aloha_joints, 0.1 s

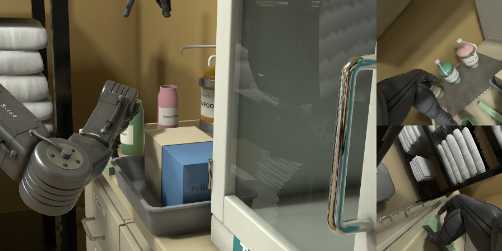R joints 41 47 -52 123 80 -67 -54, 400 -72 25, 27 12 -95, -31 95 3, 27, tips 13 12 105, 13 67 106, 5 37 62, -9 34 55, -18 33 50. L joints 145 15 -116 91 108 -69 69, 512 6 356, 0 0 -100, -100 0 0, 81, tips 13 10 103, 18 -89 104, 3 -89 105, -11 -90 102, -24 -88 86. Torso joints 683. Camera 135 -1239 433, 35 90 -26, 93 -36 2
[2.532, 0.266, -2.031, 1.596, 1.886, -1.206, 1.200, 1.00, 0.013, 0.010, 0.103, 0.018, -0.089, 0.104, 0.003, -0.089, 0.105, -0.011, -0.090, 0.102, -0.024, -0.088, 0.086, 0.714, 0.818, -0.906, 2.147, 1.405, -1.169, -0.935, 0.34, 0.013, 0.012, 0.105, 0.013, 0.067, 0.106, 0.005, 0.037, 0.062, -0.009, 0.034, 0.055, -0.018, 0.033, 0.050, 0.683]

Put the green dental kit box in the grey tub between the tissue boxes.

[2.532, 0.266, -2.031, 1.596, 1.886, -1.206, 1.200, 1.00, 0.013, 0.010, 0.103, 0.018, -0.089, 0.104, 0.003, -0.089, 0.105, -0.011, -0.090, 0.102, -0.024, -0.088, 0.086, 0.694, 0.822, -0.908, 2.137, 1.403, -1.148, -0.958, 0.34, 0.012, 0.012, 0.105, 0.013, 0.067, 0.106, 0.005, 0.037, 0.062, -0.009, 0.034, 0.055, -0.018, 0.033, 0.050, 0.683]
